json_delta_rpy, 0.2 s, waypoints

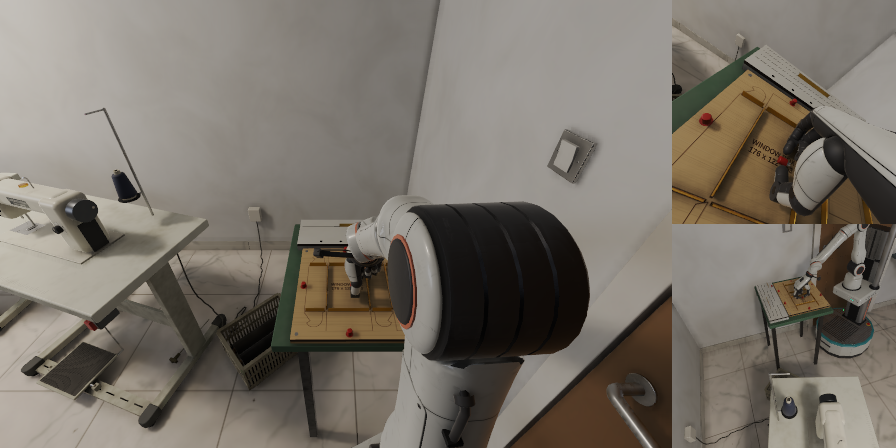R 531 -155 818, -10 6 -99, 88 -46 -11, 11, tips 24 44 154, 25 90 156, 9 62 102, -14 57 92, -31 57 81. Base. Head -23 36. Camera 21 122 1473, 75 -32 -59, -39 -92 0

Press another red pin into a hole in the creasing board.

{"arm": {"position": {"x": 0.5, "y": 0.0, "z": 2.4}, "thumb": {"thumb_x": 0.1, "thumb_y": -0.1, "thumb_z": 0.0}, "index": {"index_x": -0.4, "index_y": 0.4, "index_z": 0.1}, "middle": {"middle_x": 0.0, "middle_y": 0.1, "middle_z": 2.5}, "ring": {"ring_x": 0.0, "ring_y": 0.1, "ring_z": 1.8}, "little": {"little_x": 1.0, "little_y": 0.0, "little_z": 1.9}}, "base": {"forward": -0.1, "left": 0.0, "turn_left": 0.0}}
